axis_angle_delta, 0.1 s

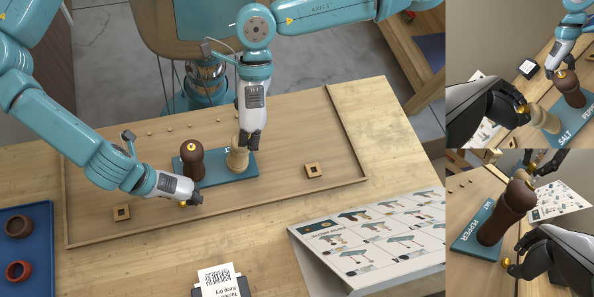R 513 -174 72, 0 0 -100, 37 93 0, 31, tips 15 24 125, 23 70 125, 6 70 125. L 450 -14 203, 0 1 -100, -99 12 0, 17, tips 16 -31 124, 24 -62 126, 6 -63 125. Base. Camera 735 -155 819, -39 13 -91, 24 97 4

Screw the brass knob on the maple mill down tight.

right position: 0.0 0.0 0.0; gripper: 3.1; thumb: 0.0 0.0 0.1; index: 0.0 0.0 0.0; middle: 0.0 -0.1 0.0
left position: 0.0 0.1 0.0; rotation: -0.02 0.02 -1.00 27.5; gripper: 0.2; thumb: 0.1 -1.7 -0.5; index: -0.2 1.0 -0.3; middle: 0.0 0.7 -0.3
base: 0.0 0.0 0.0
